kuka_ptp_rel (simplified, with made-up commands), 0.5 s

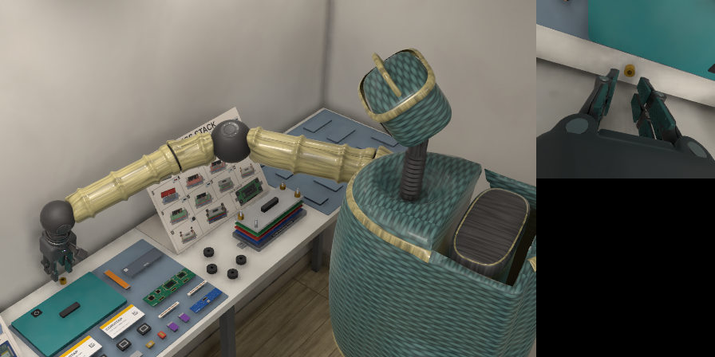R joints 95 -12 69 52 90 71 -106, 898 301 50, 30 -5 -95, 15 99 -1, 33. Torso joints 645. Base. Camera -268 1083 1306, 43 -68 -59, -85 -53 1

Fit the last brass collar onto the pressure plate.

PTP_REL {A1 -0.98, A2 -0.19, A3 -0.56, A4 -0.37, A5 -0.50, A6 -0.80, A7 0.17}
